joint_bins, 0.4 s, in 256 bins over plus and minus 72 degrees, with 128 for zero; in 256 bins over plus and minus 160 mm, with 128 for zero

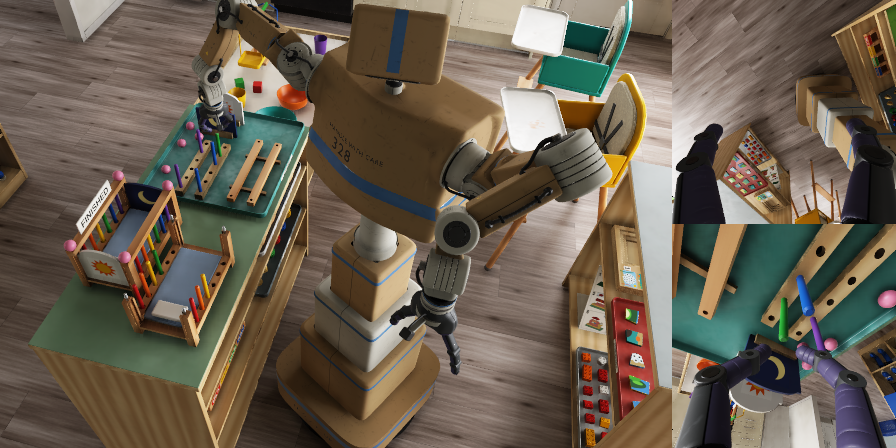R joints 58 103 -121 91 -33 -13 108, 16 -707 154, -16 -30 -94, 88 -47 0, 25, tips 0 -21 146, 0 20 147. L joints -19 146 15 119 -48 37 -118, 324 373 455, 0 0 -100, 0 -100 0, 126, tips 0 75 146, 0 -74 147. Torso joints 697. Base. Camera 861 604 1439, -49 -43 -76, -69 72 4

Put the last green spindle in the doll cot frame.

124 115 116 119 142 131 136 30 128 131 128 128 127 129 128 128 128 128 128 128 128 255 128 128 128 128 128 128 128 128 128 128
